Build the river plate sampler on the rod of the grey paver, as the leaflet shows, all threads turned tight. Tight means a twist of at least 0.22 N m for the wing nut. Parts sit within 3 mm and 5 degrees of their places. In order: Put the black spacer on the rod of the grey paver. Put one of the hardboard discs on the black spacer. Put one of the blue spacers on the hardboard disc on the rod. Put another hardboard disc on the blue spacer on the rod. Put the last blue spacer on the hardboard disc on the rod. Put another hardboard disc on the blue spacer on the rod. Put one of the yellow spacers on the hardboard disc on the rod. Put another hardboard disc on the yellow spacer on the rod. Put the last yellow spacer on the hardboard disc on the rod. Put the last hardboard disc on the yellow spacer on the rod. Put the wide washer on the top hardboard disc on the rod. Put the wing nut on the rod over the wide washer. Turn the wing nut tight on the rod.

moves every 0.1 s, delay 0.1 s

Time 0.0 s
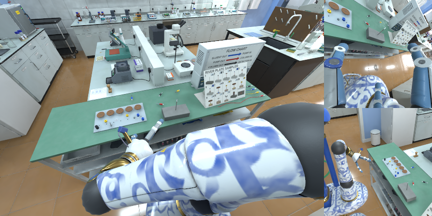C547 R490608307534554577594475476142t500418647i571541647m429541647e537530264

hold
B500502500
B501508500
B503515500
B505523500
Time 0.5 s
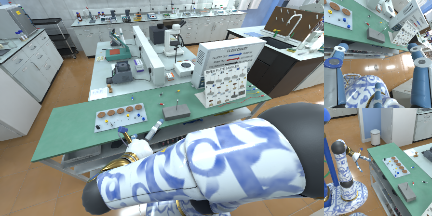C547 R490608307534554577594475476142t500418647i571541647m429541647e538530264

B506530500
B506536500
B507542500
B509547500
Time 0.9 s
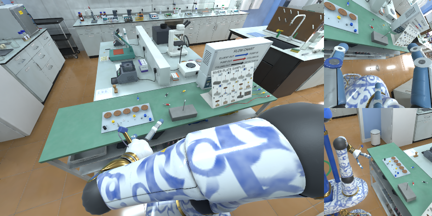C547 R490608307534554577594475476142t500418647i571541647m429541647e539530264

B510550500
B510552500
B510554499
B509554499
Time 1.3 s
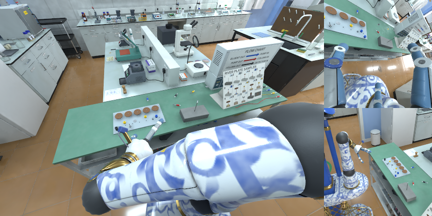C547 R490608307534554577594475476142t500418647i571541647m429541647e540530264

B509553500
B509550500
B509547500
B508543500
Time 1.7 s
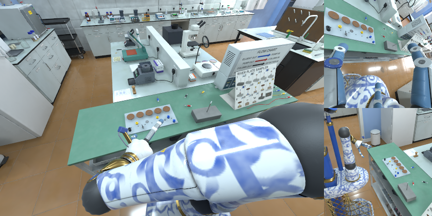C547 R490608307534554577594475476142t500418647i571541647m429541647e540530264

B507538500
B506531500
B504524500
B503517500
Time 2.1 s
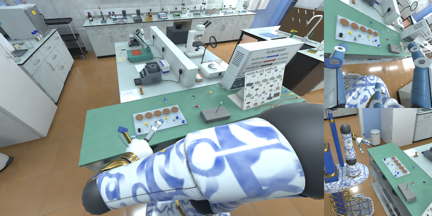C547 R490608307534554577594475476142t500418647i571541647m429541647e539530264

B502509500
hold
hold
hold
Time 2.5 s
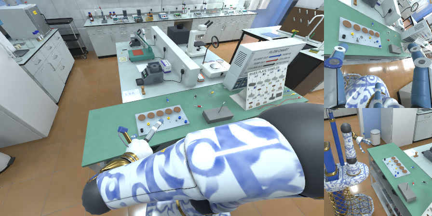C547 R490608307534554577594475476142t500418647i571541647m429541647e537530264

hold
hold
hold
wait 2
R500500501500501501500
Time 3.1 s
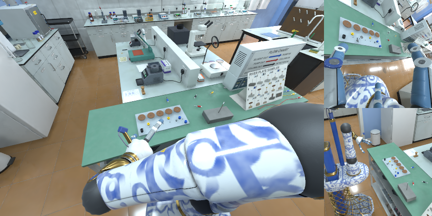C547 R490608307534554577594475476142t500418647i571541647m429541647e537530264

R499501502501502502500
R499502503501503503500
R498502505501505505500
R498503506502506506500
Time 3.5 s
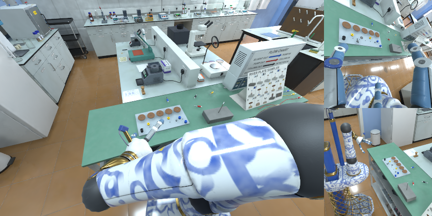C547 R490608308535555576594479472142t500418647i571541647m429541647e536530264

R497505508503507508500e493500495
R497506510503509509500e492500495
R497506511503510510500e491500498
R497508513503511511500e490500500
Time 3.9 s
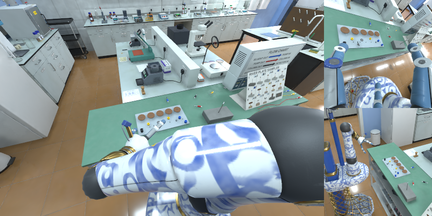C547 R489610312538556574591491460142t500418647i571541647m429541647e533530263

R498510514503512513500e489500501
R498511516504513513500e488500503
R498512518504514514500
R498514520503516515500
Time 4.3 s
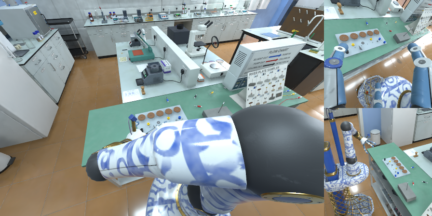C547 R488615318541559569581510443142t500418647i571541647m429541647e527530263

R500515521503517517500
R501516522504518518500
R502516523504519518500e493502517
R503517523503520518500e496502521
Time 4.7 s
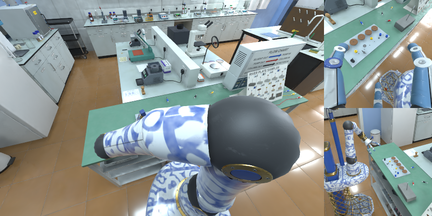C547 R488622327543566561558531425142t500418647i571541647m429541647e522531268

R506520527503524521500e499503525
R507519528503524522500e503503523
R507516525504523521500e507502521
R508514526504524521500e510503521
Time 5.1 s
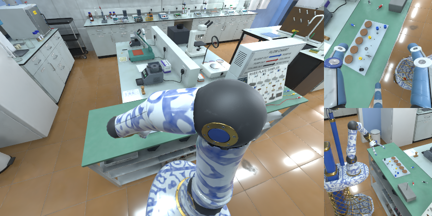C547 R490630337541576550518547414142t500418647i571541647m429541647e521532278

R509513527503525522500e514503521
R510511526503526523500e518503519
R511508525504527523500e521503517
R512506524504527522500e523504514
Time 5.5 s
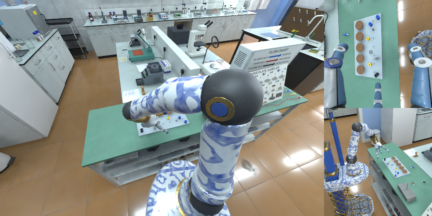C547 R493636348532586540468550419142t500418647i571541647m429541647e527534287

R512503524504527522500e526504512
R512500522504528523500e528504509
R513498521503528523500e529504506
R513495520503527522500e528504503
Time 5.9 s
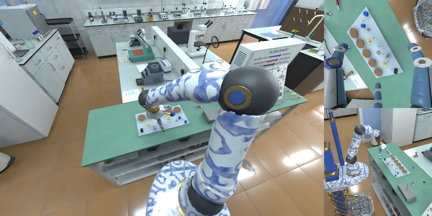C547 R497637358518592535424535446142t500418647i571541647m429541647e538536293

R513493519503526521500e527504500
R514490518503525520500e526504498
R514489517503523518500e525504496
R513487516503521517500e523504494
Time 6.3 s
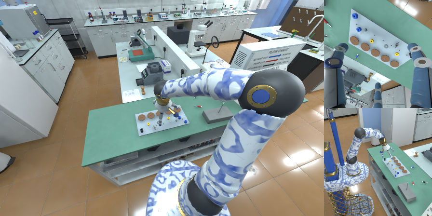C547 R502634366503594535402510481142t500418647i571541647m429541647e550537293

R513487515503519515500e520504493
R513487513502516513500e517503493
R512489510502514511500e515502493
R510490508502511509500e512502493
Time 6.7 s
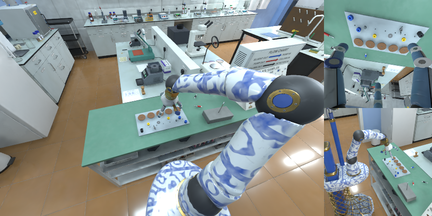C547 R507628372493592539401488509142t500418647i571541647m429541647e559539290

R507492507502508507500e509502494
R505494505501506505500e506501496
R503496503501504503500e504500497
Re502500498
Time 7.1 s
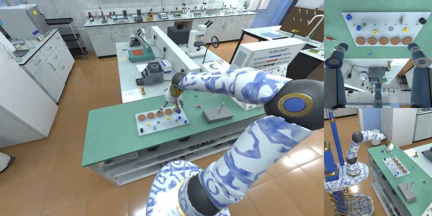C547 R510625375489590542404478520142t500418647i571541647m429541647e563540288

hold
hold
R494503498498499500500t500503500i498499500m502499500
R486507495497499499500t500508500i493496500m507496500
R474513491494500498500t500512500i490494500m510494500
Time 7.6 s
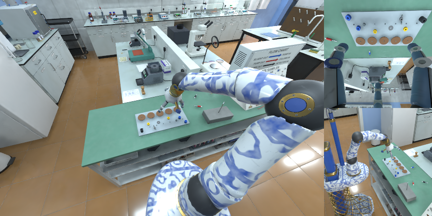C547 R509625375488590542405478520142t500419647i570541647m430541647e563540289

R463518486492500498500t500510500i491495500m509495500
R456522484490500497500t500508500i491495500m509495500
R454523484489499497500t500506500i491495500m509495500
R453523484489499497500t500505500i491495500m509495500
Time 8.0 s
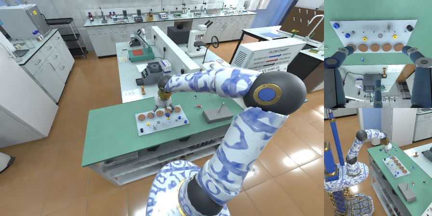C547 R495633369492594532404484523119t500432647i559534647m441534647e554541298

R454523483490500497500t500506500i491495500m509495500e474519539
R454524483490500497500t500507500i491495500m509495500
R456527484489499497500t500507500i491494500m509494500
R465533488489499498500t500508500i490494500m510494500
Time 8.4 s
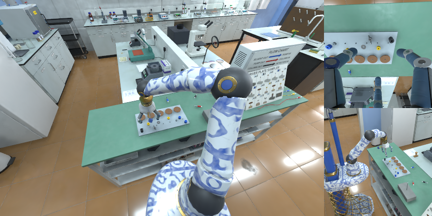C547 R475643362496599516403492524097t500440647i548528647m453528647e542549315

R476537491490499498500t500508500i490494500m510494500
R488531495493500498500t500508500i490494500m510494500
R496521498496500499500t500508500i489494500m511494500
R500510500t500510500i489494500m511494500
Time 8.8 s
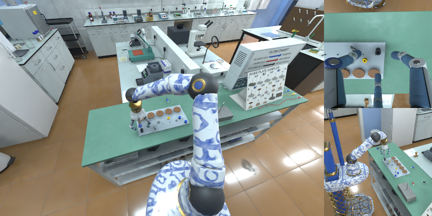C547 R464657357500600501403500524072t500450647i536521647m464521647e532560328

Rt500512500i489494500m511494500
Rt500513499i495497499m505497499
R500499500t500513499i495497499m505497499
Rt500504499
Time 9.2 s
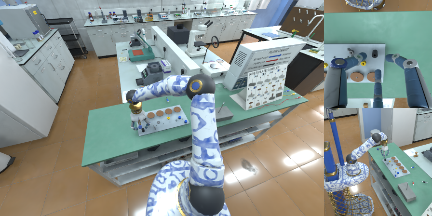C547 R464660357500600500403500524045t500464647i524514647m476514647e531562329

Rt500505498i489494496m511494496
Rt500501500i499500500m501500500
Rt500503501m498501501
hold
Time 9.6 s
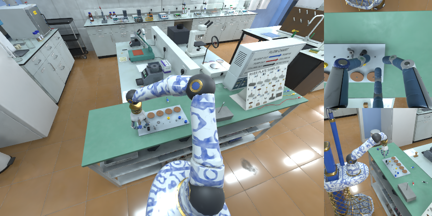C547 R464659357500600500403500524030t500471645i517510645m483510645e531562329

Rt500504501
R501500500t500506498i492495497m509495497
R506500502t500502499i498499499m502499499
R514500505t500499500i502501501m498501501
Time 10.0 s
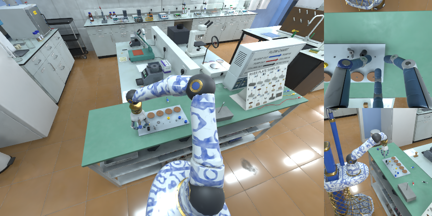C547 R464660357500600500403500524031t500475646i520512646m480512646e532562329

R523501508t500498501e519500500
R529504509499500500500
R522511507
R510518503
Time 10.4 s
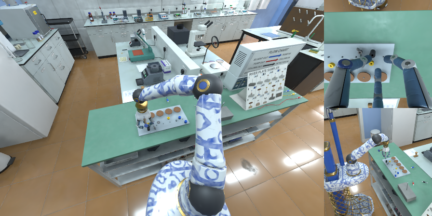C547 R473661360500600500403500524033t500475646i521512646m479512647e538562329

R502522501
R501522500
R500517500
R500510499
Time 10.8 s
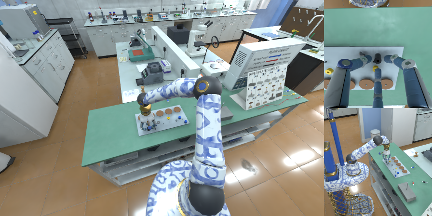C547 R476669361500600499403500524034t500475646i521512647m479512647e539565332

R500505499
hold
hold
hold
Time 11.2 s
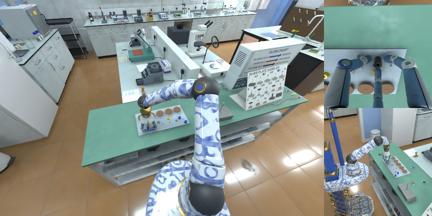C547 R476672361500600499403500524034t500475646i521512647m479512647e538567333

Rt500505500i496497500m505497500
R500499501t500510500
Rt500505500i496497500m505497500
R500499500t500505500i495497500m505497500
Rt500501500i497499499m503498499
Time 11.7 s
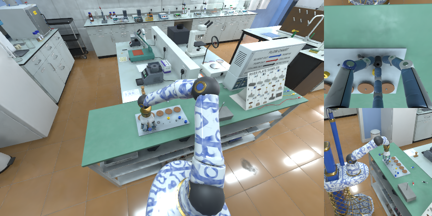C547 R475672361500600499403500524022t500482646i517510647m483510647e538566333

Rt500508497i490495495m510494495
Rt500501500i498499499m503498499
Rt500505498i493496497m507496497
Rt500509496i488493494m512493494
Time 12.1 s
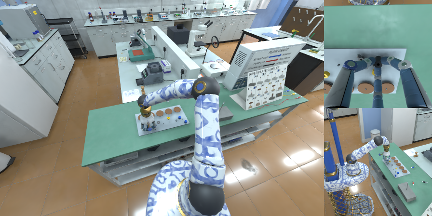C547 R475672361500600499403500524016t500484646i514508646m486508646e538566333

Rt500510495i487493493m513493493
Rt500508496i489494495m512495494
Rt500507497i490495496m510496495
R500497500t500506497i491495496
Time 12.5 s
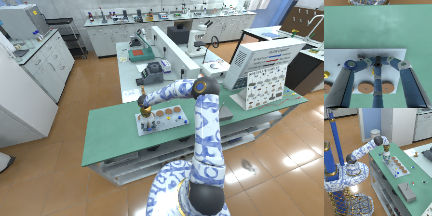C547 R475672361500600499403500524014t500485646i514508646m487507646e538566333

R500493500m509496495
R501485500t500505498i492495496m508496496
R501474500
R507465502m508497496e513485487
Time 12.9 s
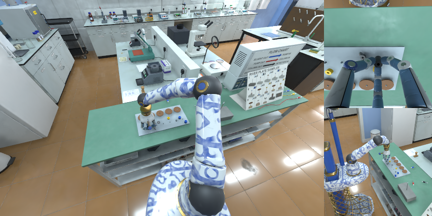C547 R476667361500600500403500524014t500485646i514508646m487507646e538565331

R521462505500500500500t500505498i492496496m507497497e522483484
R535467508e528484481
R545476510t500504498i493496496e531487480
R549483512500500500500m506498497e531491481
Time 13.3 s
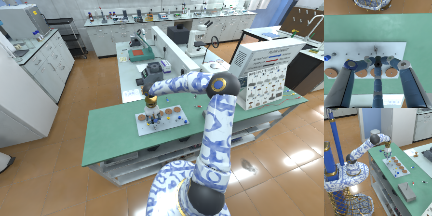C547 R486653364500600500403500524014t500485646i514508646m487507646e547557324

R552485513i494497497e530492481
R552486512i493497497e529494482
R551486512t500505497i492496496m508497496e527496482
R552485512t500506498i491495496e524497482
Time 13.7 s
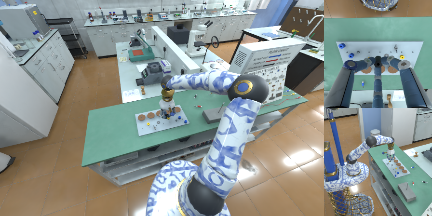C547 R508646369499600500403499524015t500485646i514508646m487507646e560554316

R551485511501500499500t500506498m509496496e522498482
R551485512t500507497i489494494m510495495e521500484
R551486512t500506497i490494495
R551486512t500505497i491495495m508496496
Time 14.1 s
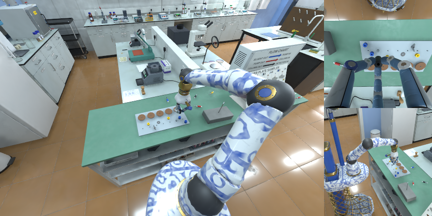C547 R531639374499600501403499524014t500485646i514508646m487507646e570553308

R551485511t500505498i492495496m508497496
R552485511t500505498i492496496e516506492
R551486511i491495495m509497496e516508494
R551486512e514509497
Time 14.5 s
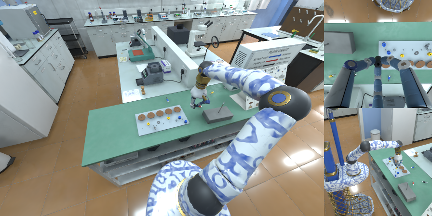C547 R553633379499600501403498523014t500485646i514508646m487507646e578555303

R551486512e512509499
R551486511e511510501
R551486511501500499500e509511503
R551488512e508514507
